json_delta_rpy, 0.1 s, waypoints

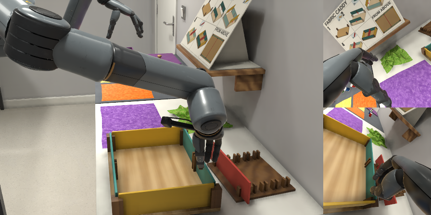R 542 -385 952, 1 5 -100, 53 85 4, 17, tips 17 30 123, 25 63 124, 6 63 124, -14 64 121. L 448 176 1183, 0 0 -100, -100 0 0, 96, tips 17 13 122, 29 -106 123, 6 -107 125, -18 -107 121. Base. Camera 231 -1085 1416, 25 89 -38, 96 -27 0

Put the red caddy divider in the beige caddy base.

{"right": {"position": {"x": 57.1, "y": 21.0, "z": -6.3}, "rotation": {"roll": -0.2, "pitch": -1.0, "yaw": -26.7}, "grip": 0.18, "thumb": {"thumb_x": 0.0, "thumb_y": 0.1, "thumb_z": 0.0}, "index": {"index_x": -0.1, "index_y": 0.5, "index_z": 0.0}, "middle": {"middle_x": 0.0, "middle_y": -0.4, "middle_z": 0.0}, "ring": {"ring_x": -0.3, "ring_y": -0.4, "ring_z": 0.3}}, "left": {"position": {"x": -0.1, "y": 0.3, "z": 0.0}}, "base": {"forward": 0.1, "left": 0.0, "turn_left": 0.0}}
